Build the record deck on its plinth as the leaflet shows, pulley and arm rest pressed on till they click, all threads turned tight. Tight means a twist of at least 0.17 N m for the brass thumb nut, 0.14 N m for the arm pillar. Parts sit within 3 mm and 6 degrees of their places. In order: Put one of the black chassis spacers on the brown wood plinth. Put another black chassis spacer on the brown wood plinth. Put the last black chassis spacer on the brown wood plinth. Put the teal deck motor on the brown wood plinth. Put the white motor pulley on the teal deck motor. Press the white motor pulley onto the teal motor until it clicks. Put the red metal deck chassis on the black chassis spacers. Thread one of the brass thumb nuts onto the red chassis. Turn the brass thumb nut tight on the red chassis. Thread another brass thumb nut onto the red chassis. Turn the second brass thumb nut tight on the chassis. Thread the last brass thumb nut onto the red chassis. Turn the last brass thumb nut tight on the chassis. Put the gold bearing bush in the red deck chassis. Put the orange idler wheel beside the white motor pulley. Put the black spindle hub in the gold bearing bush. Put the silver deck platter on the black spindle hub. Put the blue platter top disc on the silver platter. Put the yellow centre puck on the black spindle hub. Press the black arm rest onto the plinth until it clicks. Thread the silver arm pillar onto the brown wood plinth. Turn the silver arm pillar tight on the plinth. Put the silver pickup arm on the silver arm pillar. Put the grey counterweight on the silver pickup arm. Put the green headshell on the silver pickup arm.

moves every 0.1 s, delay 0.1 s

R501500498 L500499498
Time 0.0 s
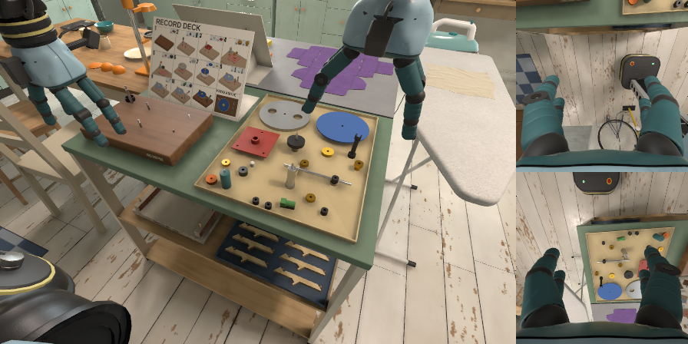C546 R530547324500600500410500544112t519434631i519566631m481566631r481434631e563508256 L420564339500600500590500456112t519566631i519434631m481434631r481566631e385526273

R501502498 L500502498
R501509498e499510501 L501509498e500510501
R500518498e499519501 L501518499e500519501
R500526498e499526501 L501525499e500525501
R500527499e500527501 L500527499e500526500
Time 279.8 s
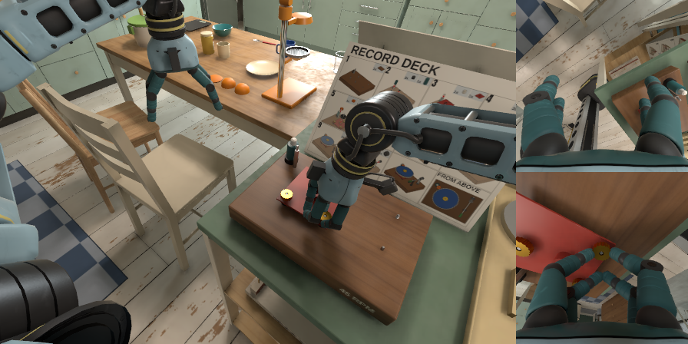C546 R524602320479598503485500401018t518483631i519517631m481507627r481495627e585533262 L457569363499600500594501533112t519566631i519434631m481434631r481566631e406535310

Ri499480491m500492496
hold
Rt501514494i499480491r500508496
Rt501511496i499485494m500494497r500506497
Rt500504499i500495498m500498499r500502499
Rt500499500i500501500m500501500r500499500
Rt500497500i500503500m500503500r500497500
Rt500495500i500505500m500505500r500495500
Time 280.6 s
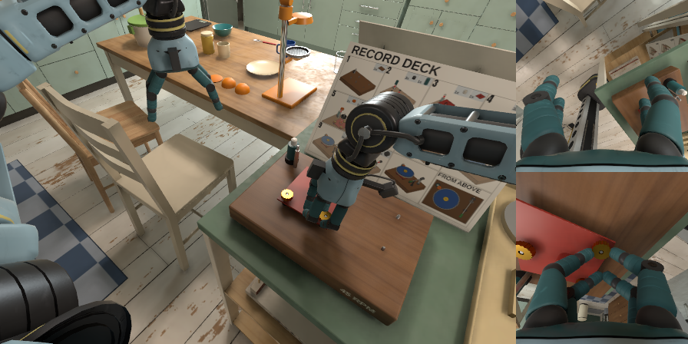C546 R524602320479598504480500402020t518482631i519518631m481508627r481494627e586533262 L457569363499600500594501533112t519566631i519434631m481434631r481566631e406535310

Rt501491499i500510500m500514502r500485502
Rt501491499i500507500m500515503r500484503
Rt501496500m500513503r500486503
Rm500508502r500491502
Rr500495502
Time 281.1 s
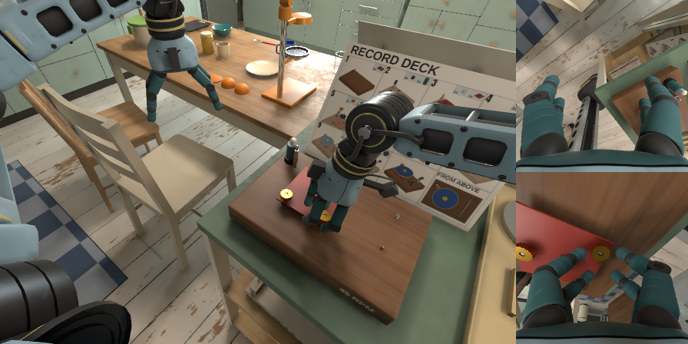C546 R524602320480598504480500402039t519471630i519527631m481522630r481479629e585533262 L457569363499600500594501533112t519566631i519434631m481434631r481566631e406535310

Rr500497501
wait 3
R500498499
R500489499
R501480498
R508480494500501500500
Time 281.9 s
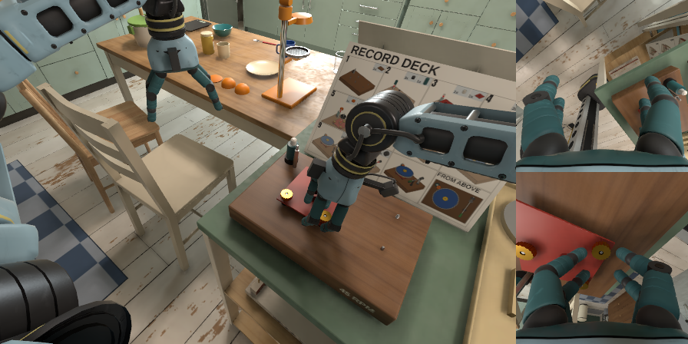C546 R524602321480598504480500402038t519472631i519527631m481526631r481474631e585532262 L457569363499600500594501533112t519566631i519434631m481434631r481566631e406535310

R517487489500503499500
R533495481500507497500
R547500473499511495500
R559502466498514494500e533489463
R566504462497516493500e534490457
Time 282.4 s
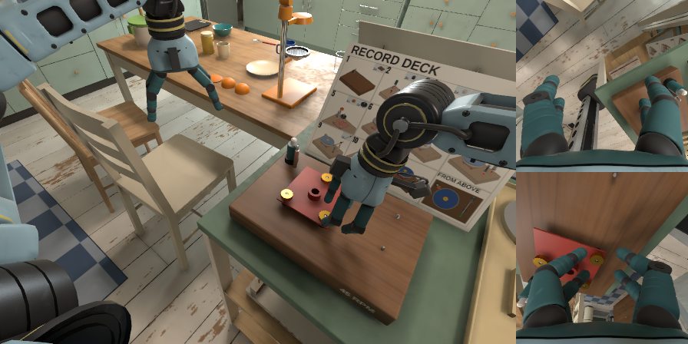C546 R534596315483598506473501404038t519472631i519527631m481526631r481474631e593528255 L457569363500600500594501533112t519566631i519434631m481434631r481566631e406535310

R570504460496518493500e533494453
R571503459495518493500e531498451
R571502458495518493500
R570501458494518493500
R570501458494518493500
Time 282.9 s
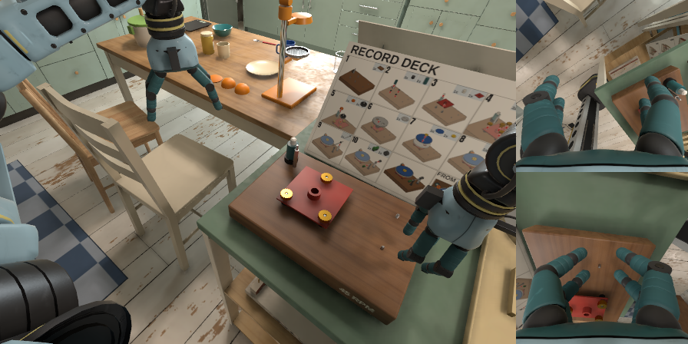C546 R566597298494600504448500415038t519472631i519527631m481526631r481474631e609526233 L457569363500600500594501533112t519566631i519434631m481434631r481566631e406535310

R569501458493519493500e519518452
R569501457493519493500e516525454
R569501456493518493500e513529454
R569501455493518494500
R569501455492518494500
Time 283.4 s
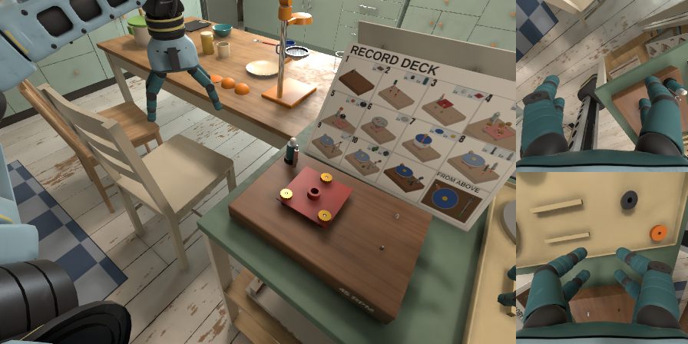C546 R598598280503600496426500433038t519472631i519527631m481526631r481474631e618535209 L457569363499600500594501533112t519566631i519434631m481434631r481566631e405535310

R568502455492518494500
R568502455492518495500
R568502455492518495500
R569502455492517496500
R569503457492517496500
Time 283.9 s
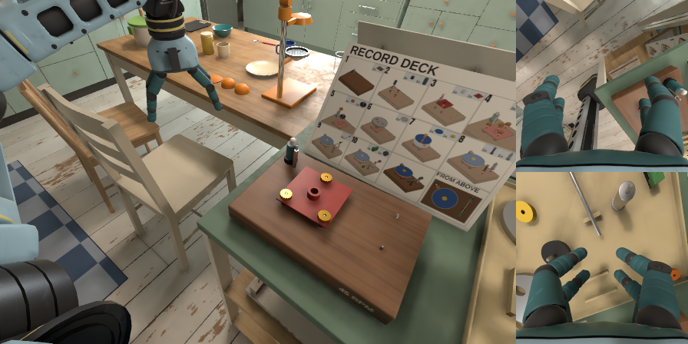C546 R629599261507599485410499456038t519472631i519527631m481526631r481474631e619546193 L457569363499600500594501533112t519566631i519434631m481434631r481566631e405535311

R570504459492517496500
R572505462491517496500
R573505465491516497500
R572507471493515497500
R566508477494512497500
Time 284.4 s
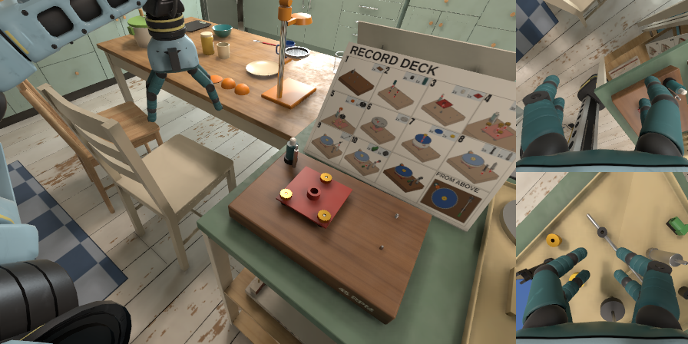C546 R661601243503596471402498482038t519472631i519527631m481526631r481474631e619547194 L457569363499600500594501533112t519566631i519434631m481434631r481566631e405535311

R553511484496507497500
R537512490498503497500
R520509495
hold
R502500499
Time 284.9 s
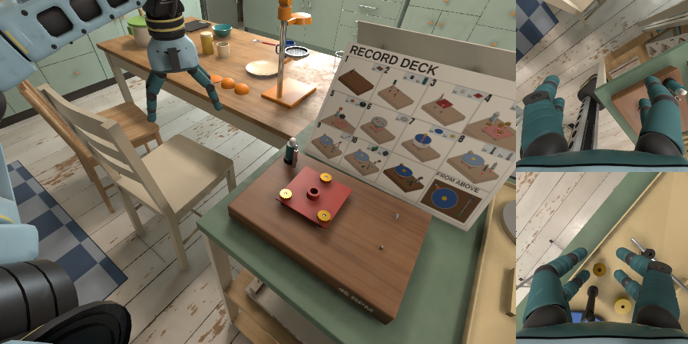C546 R683606236501594466400498494038t519472631i519527631m481526631r481473631e620547211 L457569363499600500594501533112t519566631i519434631m481434631r481566631e405535310

hold
hold
hold
hold
R498499500
hold
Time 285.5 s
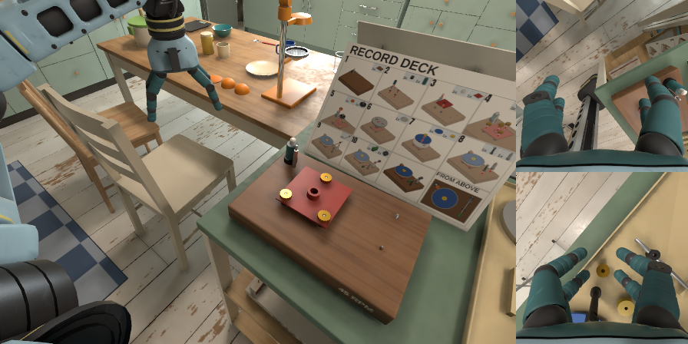C546 R684606236502594466400500493038t519472631i519527631m481526631r481473631e620547212 L457569363499600500594501533112t519566631i519434631m481434631r481566631e405535310

hold
hold
R498508500
R497516501
R498519501
R498516500
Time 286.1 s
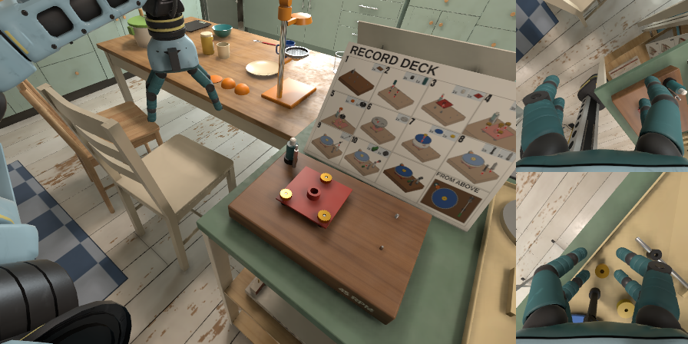C546 R684608237502594466400500493038t519472631i519527631m481526631r481473631e620548212 L457569363499600500594501533112t519566631i519434631m481434631r481566631e405535310

R499510499
hold
hold
hold
Rt500505500i500496500m500496500r500505500
hold
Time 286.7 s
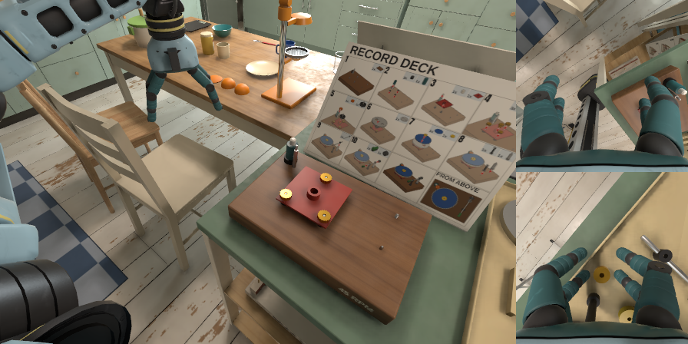C546 R684614237502594466400500493038t519472631i519527631m481526631r481473631e620550212 L457569363499600500594501533112t519566631i519434631m481434631r481566631e405535310

Rt500505500i500496500m500496500
Rt500505500i500496500m500496500r500504500
Ri500496500m500496500r500504500
Rt500501500i500499500m500499500r500501500
Rt500503499i500495499m500495499r500505499
